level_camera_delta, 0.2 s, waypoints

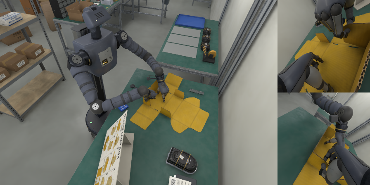R 96 926 802, 2 100 -1, 58 -1 82, 0, tips 18 37 106, 19 51 107, 7 44 63, -10 42 56, -22 41 51. L 210 981 884, 1 100 -2, -41 2 91, 60, tips 14 6 125, 14 -94 126, 6 -45 64, -10 -41 57, -21 -41 52. Base. Camera 1797, 2 72 69, 100 -2 0

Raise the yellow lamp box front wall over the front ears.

R510511493501500503501t500508496i502493496m500501499r500502499l500501499 L501506502501500501484t501495501i501499500m500501503r500500502l500500502
